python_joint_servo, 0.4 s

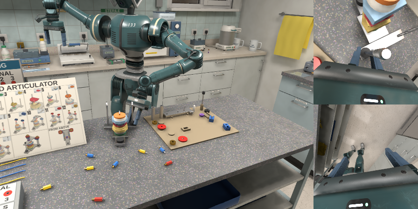R joints -23 123 37 114 -58 86 -140, 375 -300 341, 0 0 -100, 0 -100 0, 110. L joints 59 59 -85 104 -137 52 53, 515 277 34, 51 -5 -86, -12 -99 -1, 28. Torso joints 502. Base. Camera 1385 765 600, -84 -35 -43, -40 92 3
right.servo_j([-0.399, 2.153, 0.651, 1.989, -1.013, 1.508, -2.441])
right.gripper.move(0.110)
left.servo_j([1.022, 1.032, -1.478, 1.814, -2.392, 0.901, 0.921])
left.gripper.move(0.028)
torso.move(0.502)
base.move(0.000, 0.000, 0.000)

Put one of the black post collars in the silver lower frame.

left.gripper.move(0.040)
